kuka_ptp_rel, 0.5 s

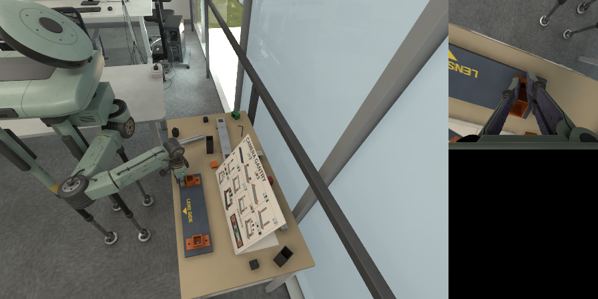R joints 106 92 -82 135 97 -93 4, 491 -212 40, 1 0 -100, -42 91 0, 13. Torso joints 621. Base. Camera 587 -794 939, 12 64 -76, 99 -14 4

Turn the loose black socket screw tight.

PTP_REL {A1 -0.03, A2 0.66, A3 -0.59, A4 0.00, A5 0.27, A6 0.66, A7 10.61}
GRIP(0.0)
SET_torso({t1 1.0})
